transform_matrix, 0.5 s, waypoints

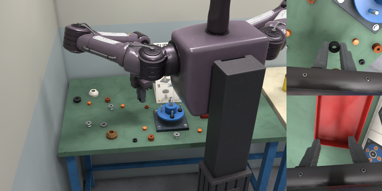R 294 -198 112, 0 0 -100, 100 5 0, 51. L 355 184 122, 0 0 -100, -95 -30 0, 20. Base. Camera -929 546 1047, 79 -23 -56, -29 -96 -2
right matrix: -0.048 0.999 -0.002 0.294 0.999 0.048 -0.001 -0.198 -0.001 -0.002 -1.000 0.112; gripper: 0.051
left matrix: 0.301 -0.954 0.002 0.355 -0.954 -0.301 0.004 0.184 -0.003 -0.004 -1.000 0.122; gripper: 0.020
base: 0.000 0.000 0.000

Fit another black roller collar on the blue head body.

right matrix: -0.048 0.999 -0.001 0.294 0.999 0.048 0.000 -0.198 0.000 -0.001 -1.000 0.112
left matrix: -0.039 -0.999 -0.001 0.309 -0.999 0.039 0.004 0.103 -0.004 0.001 -1.000 0.144; gripper: 0.014
